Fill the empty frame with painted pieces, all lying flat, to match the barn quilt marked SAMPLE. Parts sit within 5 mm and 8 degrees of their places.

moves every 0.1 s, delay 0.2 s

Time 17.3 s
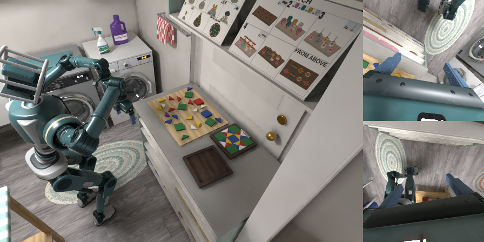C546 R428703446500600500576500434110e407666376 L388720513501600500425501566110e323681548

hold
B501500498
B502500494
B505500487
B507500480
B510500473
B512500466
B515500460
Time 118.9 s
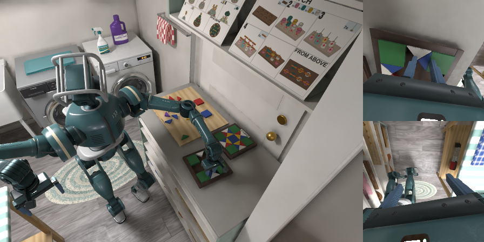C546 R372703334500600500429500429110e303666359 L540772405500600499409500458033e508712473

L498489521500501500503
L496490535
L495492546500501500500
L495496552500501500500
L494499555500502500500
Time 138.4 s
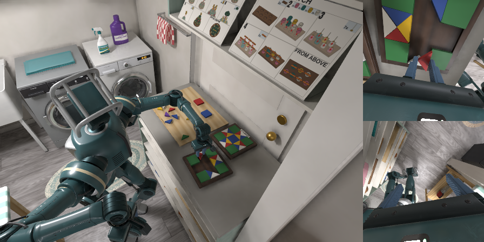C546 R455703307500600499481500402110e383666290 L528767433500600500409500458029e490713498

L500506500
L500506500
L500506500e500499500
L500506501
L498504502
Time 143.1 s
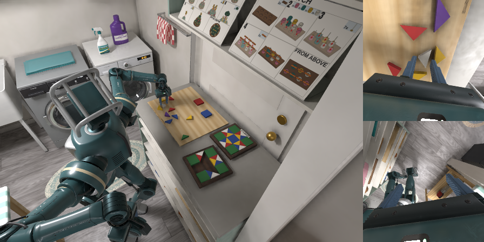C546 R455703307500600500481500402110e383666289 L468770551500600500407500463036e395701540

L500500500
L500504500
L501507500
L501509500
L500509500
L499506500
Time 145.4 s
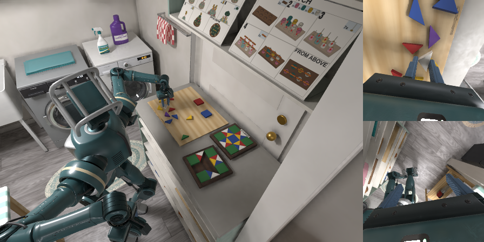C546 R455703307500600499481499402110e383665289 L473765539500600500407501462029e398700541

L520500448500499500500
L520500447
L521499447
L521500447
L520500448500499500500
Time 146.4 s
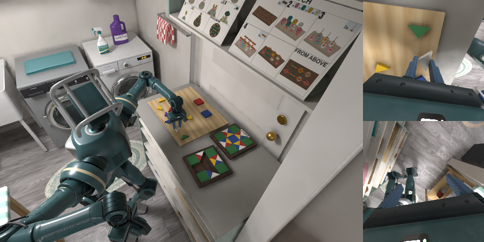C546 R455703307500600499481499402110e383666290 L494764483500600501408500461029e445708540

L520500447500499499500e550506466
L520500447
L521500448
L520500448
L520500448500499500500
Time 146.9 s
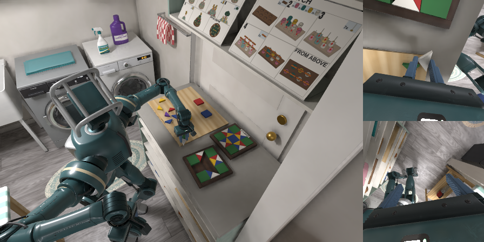C546 R455703307500600499481499402110e383666289 L505764455500600500409500459029e473710523

L520501447
L520503448
L518506453
L516509460
L512509471500499499500
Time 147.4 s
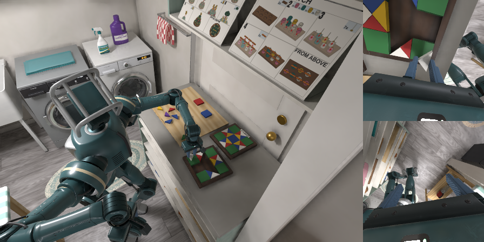C546 R455703307500600499481499402110e383666289 L515765427499600501409499458029e491713498

L508507481
L504504491
hold
hold
hold
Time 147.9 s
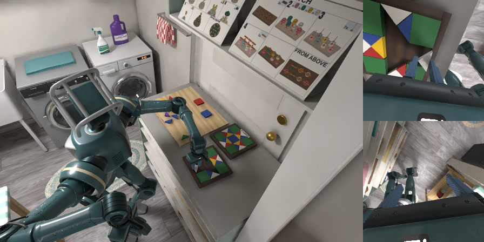C546 R455703307500600499481499402110e383666289 L520768413500600501410500457029e495714484

L501502500499501500500
L501504500498501499500
L500507500
L499509500
L500509500
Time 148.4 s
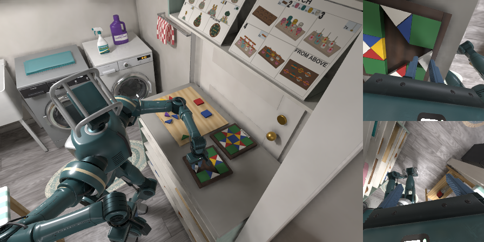C546 R455703307500600500481500402110e383666289 L521769413500600499409500458029e495715484

L500507500
L499504500
L498502500
hold
hold
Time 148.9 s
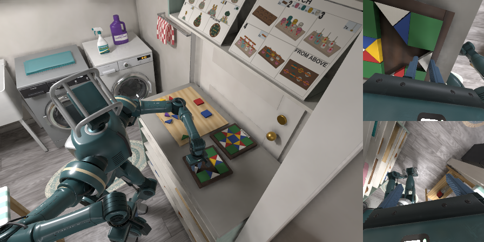C546 R455703307500600499481500402110e383666289 L520773413501600499409500458029e495717485

hold
L500500499500500501504
hold
L500500500500500500500
hold
hold
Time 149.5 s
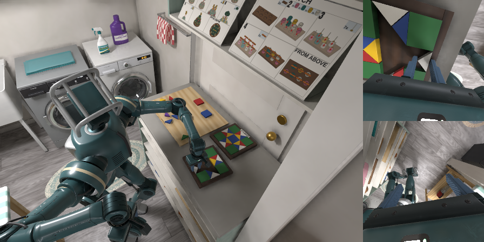C546 R455703307500600499481500402110e383666289 L520773413500600499409499458033e495717484

hold
L500495500
L500490501500499500500
L497487510500495500500
L494487521500490500503
L490488533500485500500
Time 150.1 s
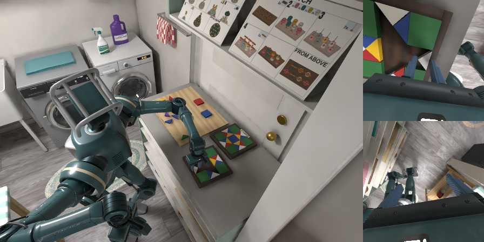C546 R455703307500600499481500402110e383666289 L520771413500600499409500458033e495716485

L487490543500483500500
L484494550500482501500
L483498552500482501500e475495546
L484500553501482501500e471493546
L484500553501482501500
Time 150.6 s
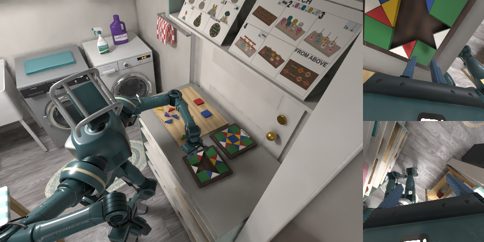C546 R455703307500600500481500402110e383666289 L514766431501600499423500436036e488714503

L484500553500482500500
L483500554500482500500
L483500554501482501500
L484500553501482501500
L484500553500482501500
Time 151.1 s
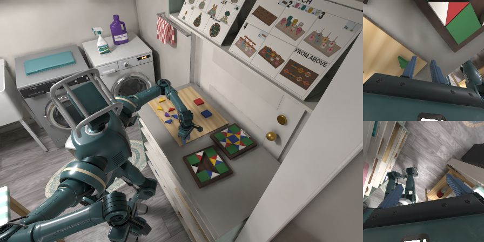C546 R455703307500600500481500402110e383666290 L506766460501600499449499414036e469711526

L483500553500482500500
L483500553500482500500
L484500553501482501500
L485500553501482501500
L484500553500482500500
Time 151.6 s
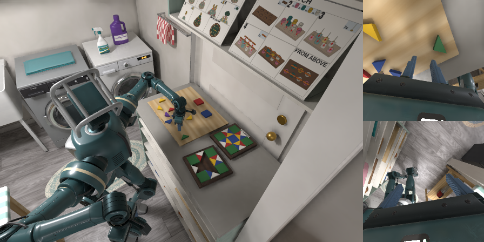C546 R455703307500600500481500402110e383666290 L497766488501600499480499402036e443707541

L483500553500482500500
L483500553501482500500e462493501
L484502553501482500500e466495499
L485503552500482500500e471497498
L485506548500482501500
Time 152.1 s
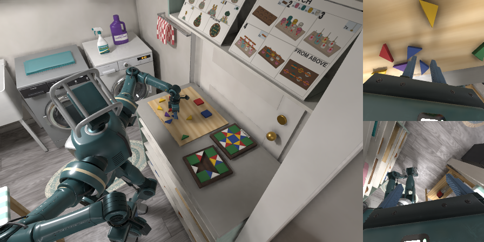C546 R455703307500600500481500402110e383666290 L489766516500600500513500401036e419702544

L487509541501482500500
L491510530501485500500
L494507520501489500500
L497504510500494500500
hold
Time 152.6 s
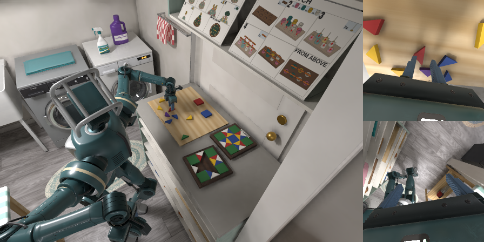C546 R455703307500600500481500402110e383666289 L482769539500600500543500410036e408700543

hold
hold
hold
L500503500501499500500
L500507499
L500510499
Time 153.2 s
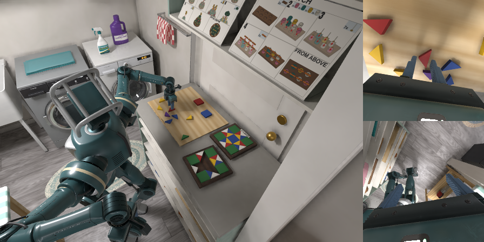C546 R455703307500600499481500402110e383666289 L481770542500600500548500412036e407700543

L500509500
L500506500
hold
hold
L500500500500500500491
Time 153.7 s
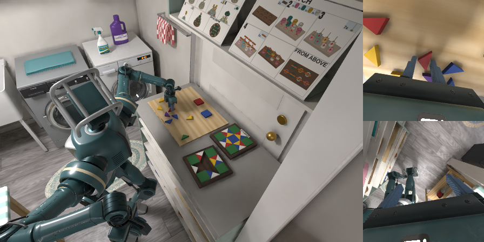C546 R455703307500600499481500402110e383666289 L481774542500600501549500413036e408700543

hold
hold
hold
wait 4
L500492500
L500484498
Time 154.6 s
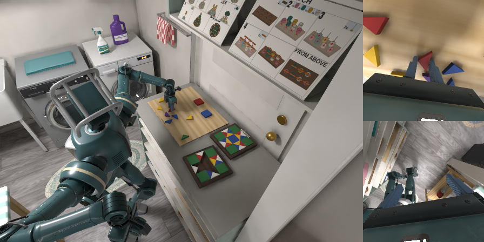C546 R455703307500600499481500402110e383666289 L481774542500600501549500413029e408700543

L503481490
L507483480500501500500e505504501
L513486467e515505502
L516489456e521506503
L517494449500501501500
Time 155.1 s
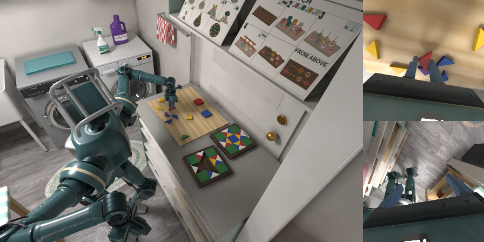C546 R455703307500600499481499402110e383666289 L483767536500600501548500412029e408700543

L519498448
L519501447
L519501446500501500500
L518500446
L518500446
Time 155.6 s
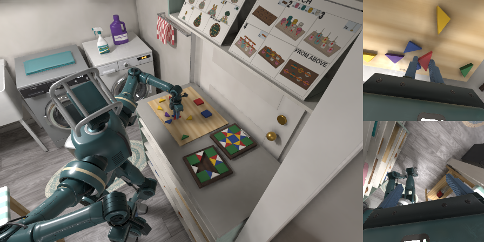C546 R455703307500600499481499402110e383665289 L493765509500600501547501412029e424703544

L519500447499501500500
L519500447
L519500447500501500500
L519500446
L519500446500501499500
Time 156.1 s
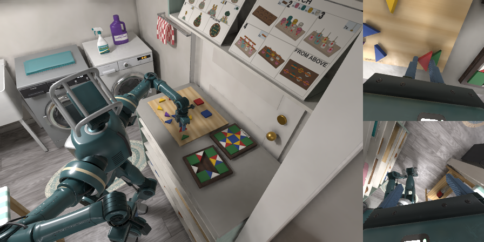C546 R455703307500600499481499402110e383665289 L502764480499600500546501411029e450708538

L519500446e545503466
L519500447e542503462
L519499447500501500500e540504457
L518500446e535503457
L519500446
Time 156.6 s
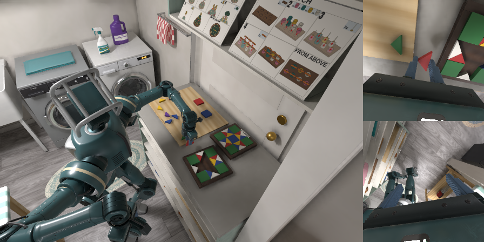C546 R455703307500600499481499402110e383666289 L512764452500600501545501411029e476712520

L519501446499501499500
L518503447
L517506452500501499500
L515508459
L511509470
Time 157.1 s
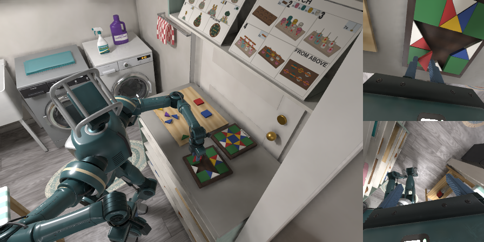C546 R455703307500600499481499402110e383666290 L522765423499600500543501410029e492713495

L507508481
L504504491499501499500
hold
L500500500
hold
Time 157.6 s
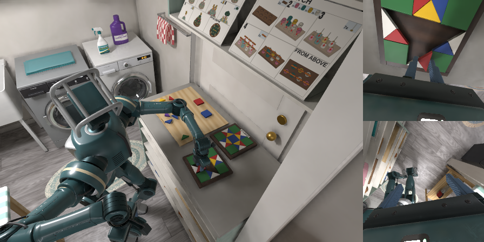C546 R455703307500600499481499402110e383666290 L526769411500600500542500409029e496715480

hold
L500502500
L500503500499499500500
L500505500
L500506500499500500500
L500507500
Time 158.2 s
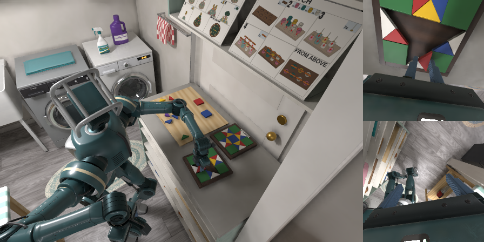C546 R455703307500600499481500402110e383666290 L526769411500600500543500410029e496716481

L500506500
L499504499
L498502497
hold
hold
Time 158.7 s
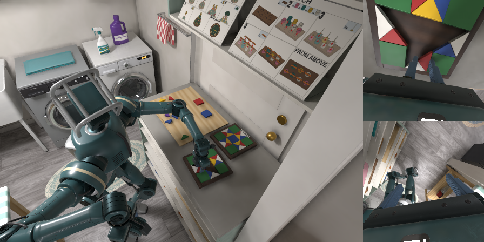C546 R455703307500600499481500402110e383666290 L526772411500600499543499410029e495717481

hold
L500500500500500500504
hold
hold
hold
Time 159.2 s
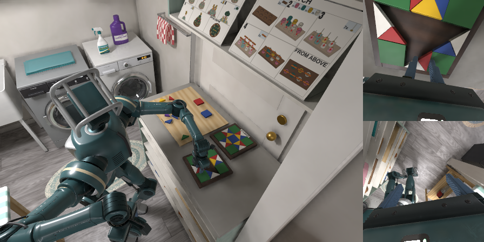C546 R455703307500600499481500402110e383666290 L525772411500600499543499410033e495717481

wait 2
L500495500
L499490502
L496488509
L491489519
L486490531
L481492540500500500503
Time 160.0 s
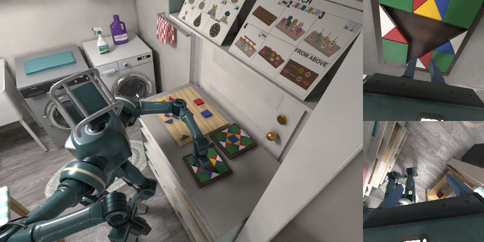C546 R455703307500600500481500402110e383666290 L524769412500600499543499409033e495716482

L478495546
L477499548
L477500549501501501500
L477501550
L476500550
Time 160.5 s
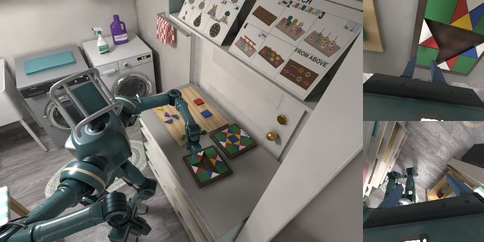C546 R455703307500600500481500402110e383666289 L515766433501600499543498410036e487714504

L476500549
L477500549
L477501549
L476500549
L476500549
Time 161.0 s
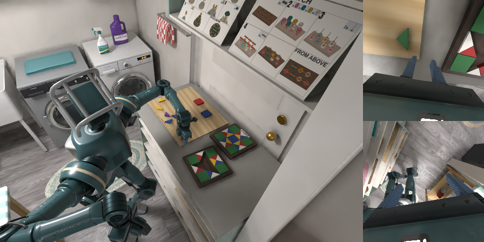C546 R455703307500600500481500402110e383666289 L503766459501600499542499409036e468712527

L477500549500501501500
L477500549
L477501549
L477503548
L479507544e452489504
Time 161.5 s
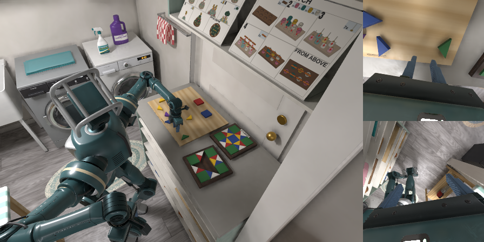C546 R455703307500600500481500402110e383666289 L490766485500600499541499409036e440707542

L482509538e460493501
L487509528e473496499
L491507519501500500500
L495504509
hold
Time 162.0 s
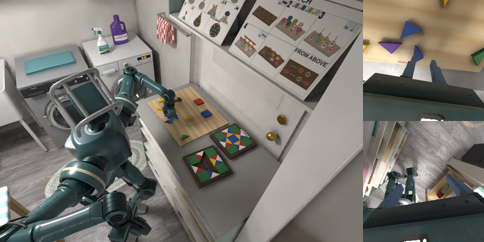C546 R455703307500600499481500402110e383666289 L480769507500600499541499409036e416701544

L500501500
hold
hold
L500503499
L500507498500501501500
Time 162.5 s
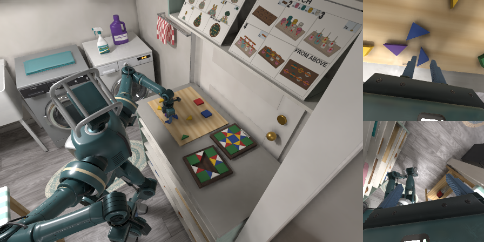C546 R455703307500600499481500402110e383666289 L479770509500600500541500409036e414701544

L500510499
L501510500500500500500
L500506500
hold
hold
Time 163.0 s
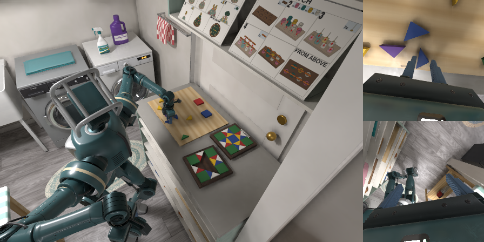C546 R455703307500600499481500402110e383666289 L479774509499600500540500408036e416701544

L500500500500500500491
hold
hold
hold
hold
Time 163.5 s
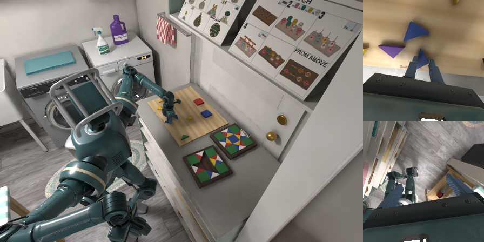C546 R455703307500600499481500402110e383666289 L479774508500600500540500408029e416701544

hold
L500492500
L501484499500501500500
L505482494500505500500
L510486487500510500500
L516487479500515500500
L521488474500518500500
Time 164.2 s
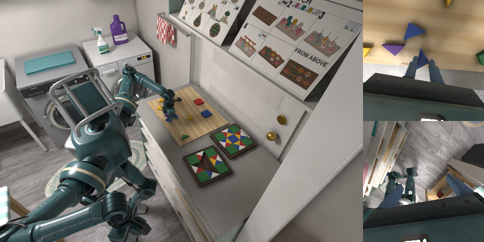C546 R454703307500600499481500402110e383666289 L481769507500600500536500407029e416701544

L524492470500519500500
L525497467500519500500
L525499467500518500500
L525500467499518500500
L525500467499518500500
